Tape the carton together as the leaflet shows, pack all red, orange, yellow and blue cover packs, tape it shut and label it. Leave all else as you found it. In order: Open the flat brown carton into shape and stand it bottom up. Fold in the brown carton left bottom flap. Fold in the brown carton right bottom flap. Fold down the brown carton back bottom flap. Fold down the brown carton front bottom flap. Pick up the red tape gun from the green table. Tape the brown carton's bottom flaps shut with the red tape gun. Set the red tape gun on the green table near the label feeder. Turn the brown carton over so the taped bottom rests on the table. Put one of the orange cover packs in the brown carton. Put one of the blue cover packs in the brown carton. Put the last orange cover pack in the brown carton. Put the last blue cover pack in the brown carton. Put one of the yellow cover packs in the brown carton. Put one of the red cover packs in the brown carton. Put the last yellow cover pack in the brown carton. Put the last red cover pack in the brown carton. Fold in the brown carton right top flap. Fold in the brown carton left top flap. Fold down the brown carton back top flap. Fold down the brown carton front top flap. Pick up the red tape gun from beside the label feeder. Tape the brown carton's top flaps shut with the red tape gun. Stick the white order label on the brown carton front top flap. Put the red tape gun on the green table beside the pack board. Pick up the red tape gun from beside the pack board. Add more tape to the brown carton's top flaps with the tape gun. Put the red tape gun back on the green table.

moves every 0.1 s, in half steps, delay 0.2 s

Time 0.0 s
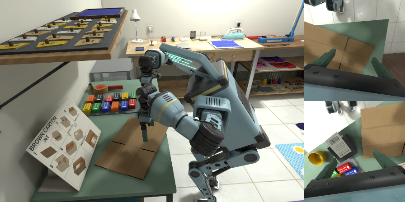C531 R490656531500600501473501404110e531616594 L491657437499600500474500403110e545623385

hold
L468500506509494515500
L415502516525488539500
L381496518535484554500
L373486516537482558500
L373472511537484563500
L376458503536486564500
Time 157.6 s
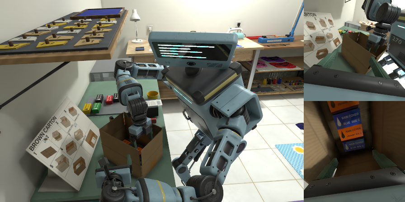C531 R485664430507600494560500580106e459599506 L459647387487524596599500514095e538653355

R455412550500490507500
R431448577500486512500
R415476596501482514500
R410496604502482515500
R409506606502484515500
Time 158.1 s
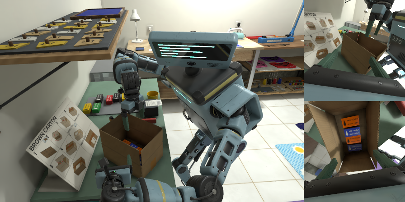C531 R471644445500600494552505585110e458590524 L459647387487524596599500514095e538653355

R412516605503484514500
R412524605503484514500e503522605
R413528604503486514500
R415530603503486511500
R414536605503486511500
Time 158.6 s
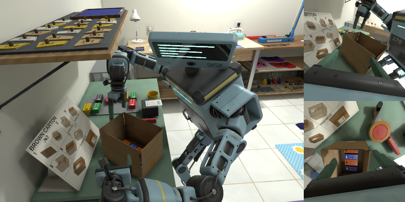C531 R447648473488599495537509592110e457596553 L459647387487524596599500514095e538653355

R414538605504486512500e524534587
R415540603504486512500e527530578
R415540603503486514500
R416544601504488512500
R416546601504488512500
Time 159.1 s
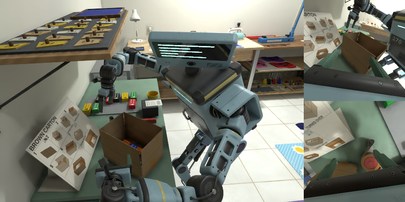C531 R424658501478597495523510597110e463606576 L459646387487524596599501514095e538653355

R416544601506486513500
R416542601506486513500e526520537
R416542601506486513500
R415542600505486515500
R413542604507486516500
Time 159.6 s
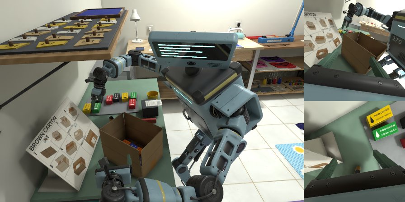C531 R401670528468595496510508599110e470613588 L459647387487524596599500514095e538653355

R414538602507484516500
R411532603509482515500
R416526594509484515500e491512492
R446514556504490512500e493506493
Re497502498
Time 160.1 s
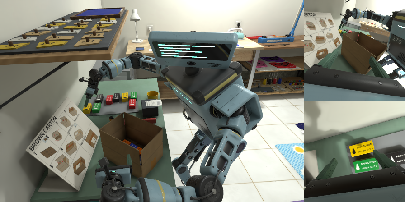C531 R378681555457590497495501600110e471619589 L459647387487524596599501514095e538653355

R497494498501500503500
hold
hold
hold
hold
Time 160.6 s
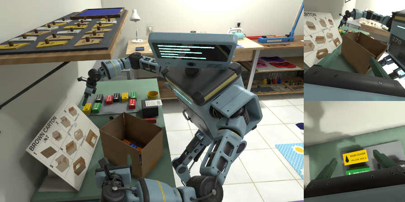C531 R376681558455589497493500600110e471619589 L459647387487524596599500514095e538653355

R500540493
R499576490
R499586494
R499564497
R500538500
hold
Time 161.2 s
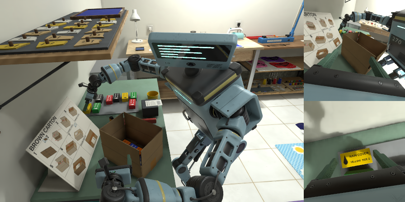C531 R376695557455589497493500600110e468624586 L459647387487524596599500514095e538653355

hold
R501500498500500500496
hold
R500500500500500500496
R500500500500500500496
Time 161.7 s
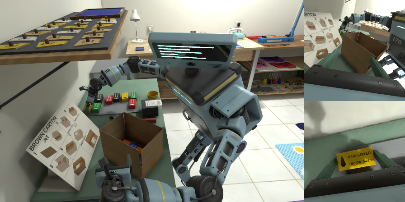C531 R376698556455589497493500600106e468625586 L459647387487524596599500514095e538653355

hold
R500500500500500500496
hold
R500500500500500500496
hold
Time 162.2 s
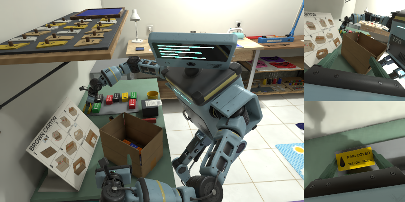C531 R376698556455589497493500600098e468625586 L459647387487524596599500514095e538653355

R500500500500500500496
hold
R500500500500500500496
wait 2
R503458499
R510418492499502497500
R539422468500508488500e510466511
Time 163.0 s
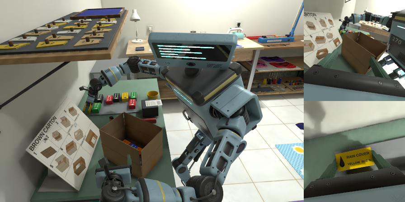C531 R376695556455589497493500600094e469624587 L459647387487524596599500514095e538654355

R570450440500514481500e504468505
R583462422499518478500
R587464415499520478500
R584456409499518483500
R581456407498516485500
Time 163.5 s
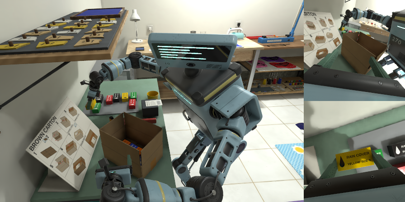C531 R393679541468595502506500600094e470616588 L459646387487524596599500514095e538654355

R579452403498516487500e481468470
R573450404499516490500
R573448401500516493500
R572452403499516494500
R568450401498516496500
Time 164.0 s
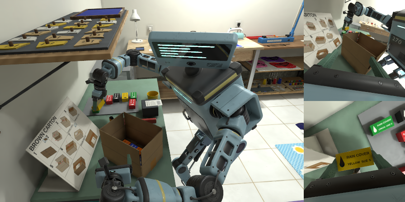C531 R413666516477597505521500598094e465609580 L459647387487524596599500514095e538653355

R566448400499516497500e474458432
R565452402500516500500e476454421
R565452399501516503500e479456416
R563456398502518504500e482458404
R563460398503518507500e487460396
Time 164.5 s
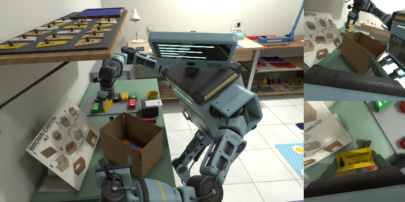C531 R431653489478597508536500593094e458599561 L459646387487524596599500514095e538653355

R562466395505520510500e494460384
R561474397508522514500e503462373
R557492399512526519500e515466357
R552516408514526523500
R532562440510516518500
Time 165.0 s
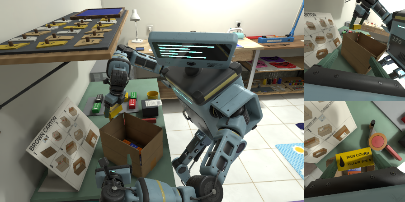C531 R448645462470593520554499584094e458588528 L459647387487524596599500514095e538653355

R513604475505506508500
R499626497
R498630503
R500620500
R501608498e491554480
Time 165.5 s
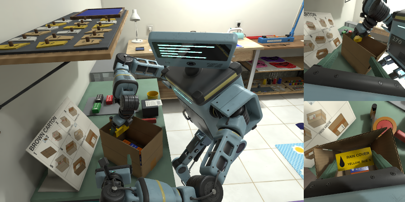C531 R452671454464589528560500580094e457600512 L459647388487524596599500514095e538653355

R500580500
R500550500
R500522500
hold
hold
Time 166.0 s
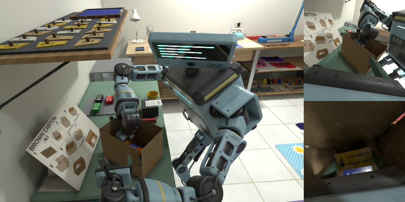C531 R452690454464589527560500580094e456610508 L459646387487524596599500514095e538653355

R500498500500502500512
hold
hold
hold
R500492500
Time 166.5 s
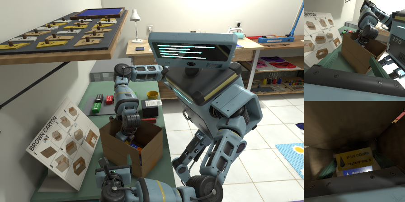C531 R452690454464589528561500579106e456610508 L459647387487524596599500514095e538653355

R499444502
R499392502
R500366500
R502366501500498500504
R499370506e519428523
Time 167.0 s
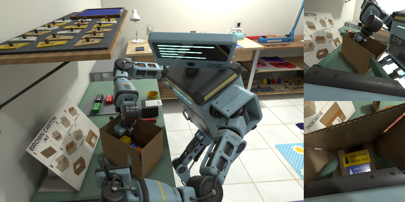C531 R452671454464589527561500580106e457600512 L459646387487524596599500514095e538653355

R496384518501496498500
R483426558500490496500
R470474602500482493500
R461502624498480492500
R461510628498480492500
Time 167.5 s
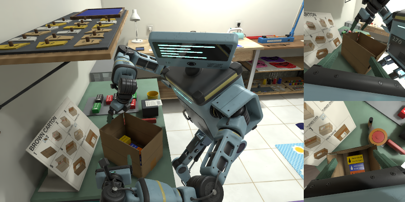C531 R449647466465590524554499584110e458588529 L459647387487524596599500514095e538653355

R462514627500480493500e512524644
R463518625500482493500e525528642
R463520625499482494500e535538637
R462524627499484494500e546546632
R462528627500484496500
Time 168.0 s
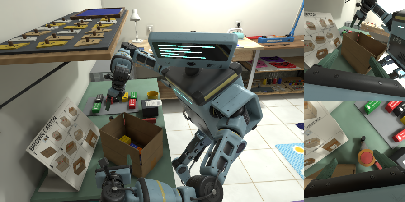C531 R438651500467593516538497593110e462595568 L459646387487524596599501514095e538653355

R464528623500484496500
R464530623499484494500
R463534625499484494500
R463538625499482497500
R464538623499482497500
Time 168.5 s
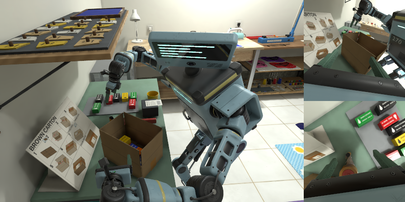C531 R428659533470595510523497597110e479611597 L459647387487524596599500514095e538653355

R465542622499482497500
R464542619499482497500
R464548619499480497500
R465550617498480496500
R466556616498478496500
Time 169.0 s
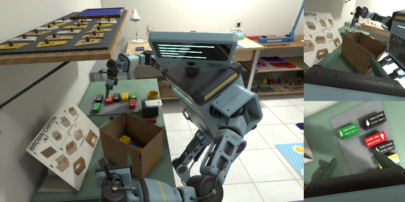C531 R419671566472596503506498600110e496622609 L459647387487524596599500514095e538653355

R470556606498478499500
R482538567
R494512522500496500500
hold
hold
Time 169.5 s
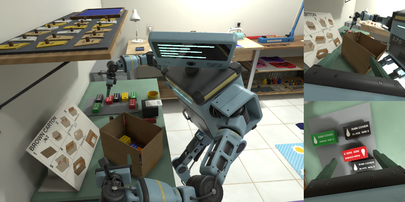C531 R413681587475597498492500600110e500624611 L459647388487524596599500514095e538653355

hold
hold
R499540494
R498576492500498500500
R499584497
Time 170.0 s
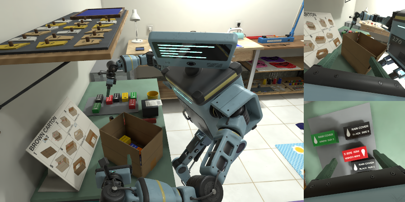C531 R412684586474597498492500600110e499624611 L459646387487524596599500514095e538653355

R500564500
R502538501
hold
R500500500
R498498499500500500496
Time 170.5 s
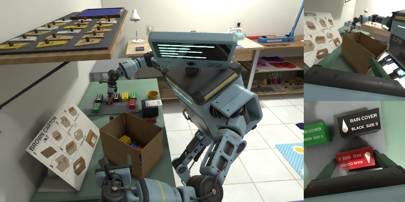C531 R413698586475597498491500600110e497624610 L459647387487524596599500514095e538653355

hold
R500500500500500500496
hold
R500500500500500500496
hold
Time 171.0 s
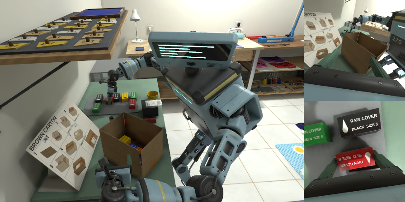C531 R412698586475597498491500600102e497624610 L459647387487524596599500514095e538653355

R500500500500500500496
hold
R500500500500500500496
hold
R500500500500500500496
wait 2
R501456498
R505414489500502500500
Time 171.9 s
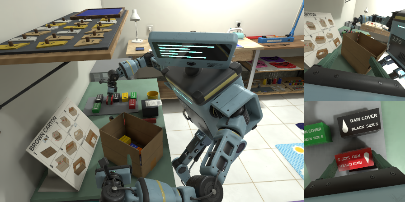C531 R412698586475597498491500600094e497624610 L459647387487524596599500514095e538653355

R518414452500510500500
R532438414499516497500
R538452392499518497500
R540452386499518497500
R541452384499518497500
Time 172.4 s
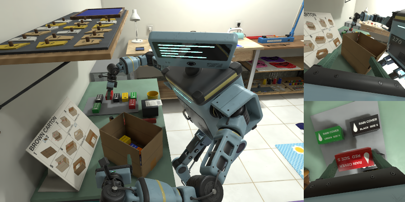C531 R417681573475597500500500600094e498623610 L459647387487524596599500514095e538653355

R542450383498518499500
R541450384498516499500e444472465 Le500500500
R540448386499516497500e436464456
R539448388501516498500e431458444
R541452384499516497500
